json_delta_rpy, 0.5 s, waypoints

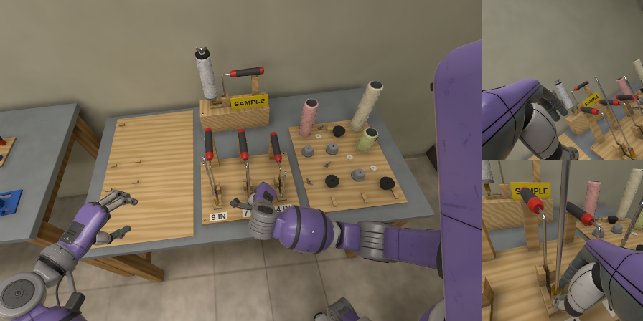R 532 8 70, 44 19 -88, 41 -91 1, 3, tips 15 33 124, 16 57 126, 6 44 66, -10 42 59. L 550 335 312, 27 -53 -81, -58 58 -57, 51, tips 15 -14 124, 24 -80 125, 6 -79 125, -10 -40 66. Base. Camera 212 189 861, 49 -24 -84, -51 -86 -6

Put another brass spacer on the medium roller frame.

{"right": {"position": {"x": 0.0, "y": -1.2, "z": 3.4}, "grip": 0.06, "thumb": {"thumb_x": -0.1, "thumb_y": -2.1, "thumb_z": 0.1}, "index": {"index_x": -0.2, "index_y": 2.1, "index_z": 0.0}, "middle": {"middle_x": 0.9, "middle_y": -0.1, "middle_z": -0.6}, "ring": {"ring_x": 0.0, "ring_y": 0.3, "ring_z": -0.9}}, "left": {"position": {"x": 0.1, "y": -0.1, "z": 0.7}, "rotation": {"roll": 0.1, "pitch": 0.2, "yaw": 0.0}, "thumb": {"thumb_x": 0.0, "thumb_y": -0.1, "thumb_z": 0.0}, "ring": {"ring_x": 0.0, "ring_y": 0.0, "ring_z": 0.1}}, "base": {"forward": -0.3, "left": 1.0, "turn_left": 0.0}}
